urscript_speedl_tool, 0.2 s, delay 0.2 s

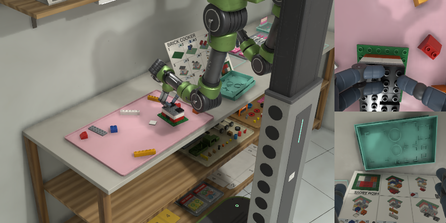R 352 1038 2297, 0 100 0, -61 0 -79, 126, tips 0 -75 146, 12 74 147, -12 74 147. L 32 1193 1980, 2 100 4, 79 -4 61, 15, tips 0 17 128, 12 -15 130, -12 -15 129. Base. Camera 2034, 1 53 85, 100 -1 0

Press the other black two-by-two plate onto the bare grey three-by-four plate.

speedl(in_tool([0.002, 0.001, -0.001, 0.00, 0.00, 0.00]), a=5) # right
rq_move(0) # right
set_thumb([0.000, 0.000, 0.000]) # right
set_index([0.000, 0.000, 0.000]) # right
set_middle([0.000, 0.000, 0.000]) # right
speedl(in_tool([0.007, 0.004, -0.059, 0.00, 0.00, -0.02]), a=5) # left
rq_move(219) # left
set_thumb([0.000, 0.000, 0.000]) # left
set_index([0.000, -0.008, 0.000]) # left
set_middle([0.000, 0.000, 0.000]) # left
set_base([0.000, 0.000, 0.00])
